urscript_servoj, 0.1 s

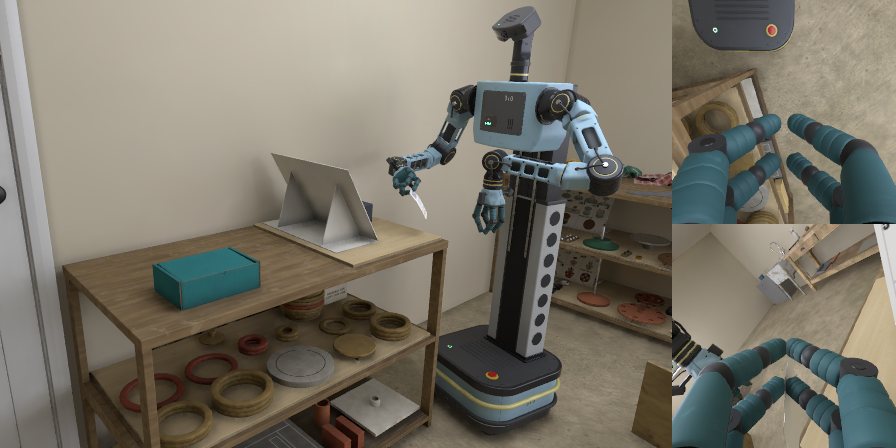R joints -16 35 -8 112 111 -47 48, 417 -105 183, 40 90 -14, 63 -38 -68, 0, tips 19 -5 130, 19 8 130, -19 8 131, -19 -5 131. L joints 18 51 -52 132 45 -96 -27, 303 175 92, 0 0 -100, 0 100 0, 4, tips 19 10 131, 19 -10 131, -19 -10 131, -19 10 131. Torso joints 766. Base. Camera 1503 1325 565, -47 -84 -28, -88 48 2
servoj([-0.2765, 0.6026, -0.1450, 1.9524, 1.9317, -0.8278, 0.8406]) # right
rq_move(255) # right
set_thumb([0.019, -0.005, 0.130]) # right
set_index([0.019, 0.008, 0.130]) # right
set_middle([-0.019, 0.008, 0.131]) # right
set_ring([-0.019, -0.005, 0.131]) # right
servoj([0.3109, 0.8984, -0.8993, 2.3022, 0.7821, -1.6743, -0.4750]) # left
rq_move(246) # left
set_thumb([0.019, 0.010, 0.131]) # left
set_index([0.019, -0.010, 0.131]) # left
set_middle([-0.019, -0.010, 0.131]) # left
set_ring([-0.019, 0.010, 0.131]) # left
set_torso([0.766])
set_base([0.000, 0.000, 0.0000])

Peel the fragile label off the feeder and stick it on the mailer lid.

servoj([-0.2602, 0.6008, -0.2612, 2.0263, 1.8672, -0.8891, 0.7540]) # right
set_thumb([0.019, -0.002, 0.129]) # right
set_index([0.019, 0.005, 0.129]) # right
set_middle([-0.019, 0.003, 0.129]) # right
set_ring([-0.019, 0.000, 0.129]) # right
rq_move(245) # left
set_base([0.000, 0.000, 0.0002])
